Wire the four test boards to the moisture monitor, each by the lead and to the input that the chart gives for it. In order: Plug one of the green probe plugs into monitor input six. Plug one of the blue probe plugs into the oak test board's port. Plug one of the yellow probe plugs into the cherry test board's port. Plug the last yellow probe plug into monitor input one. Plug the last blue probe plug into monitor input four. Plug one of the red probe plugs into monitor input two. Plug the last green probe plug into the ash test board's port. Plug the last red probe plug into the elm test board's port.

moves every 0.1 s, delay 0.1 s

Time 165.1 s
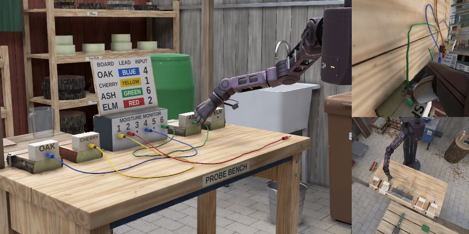C511 R526610762462573558438526426000t515534604i515544606m506537553r492534548l482534544e610551723

Rt501520491i504479489
hold
Rr499501500
R500496496t501517493i504482492m500500501l500500501
Rt500505497i501495497m500499504r500499502l500500502
R501495495t499491500i499511500m500498508r500499505l501498505
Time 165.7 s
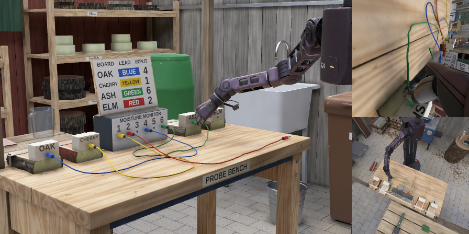C511 R527610761463572558436526427000t514534604i514543605m506538553r491536547l481535543e611551723

R501495495t499486501i499516500m499500506r500498507l501498506
R502493495t499486501i499517500l500499503
R503495495t499491500i499509500m500500502r500500504l500500501e507492505
R505489492t500497500i500502500m500500502r500500502l500500501
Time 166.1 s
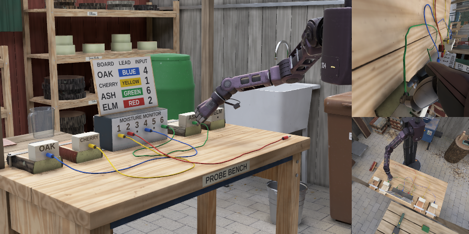C511 R528608760463572559436526427015t513520605i513559605m505537560r491534554l482533548e612550724

R509482486i500499500
R518479481500505501500t500501500m500500501
R529482479500513502500e543488506
R537488481499521504500e550510493
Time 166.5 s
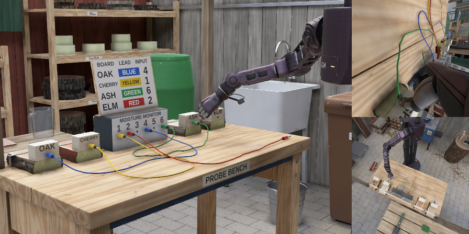C511 R534601754466572561432526432016t513519604i513560605m505537562r491534556l482533549e624542728

R541493487499526505500e550532478
R541497492500529505500
R541500493500530505500
R541500492500531505500
